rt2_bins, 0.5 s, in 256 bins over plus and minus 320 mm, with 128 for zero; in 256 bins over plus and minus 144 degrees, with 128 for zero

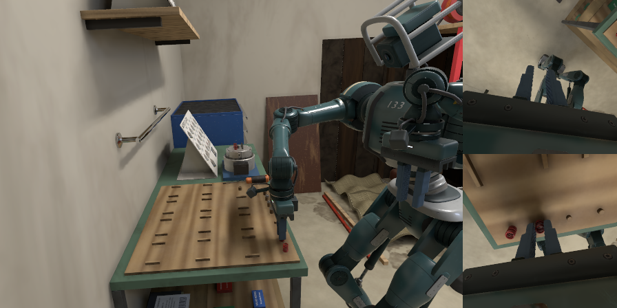R 460 79 35, -1 -1 -100, -11 -99 1, 15. L 298 361 266, -1 0 -100, 30 -95 -1, 21. Base. Camera 703 823 536, -13 -94 -30, -99 16 -5

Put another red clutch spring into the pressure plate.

0 128 119 152 128 128 128 234 128 128 128 128 128 128 206 128 128 128
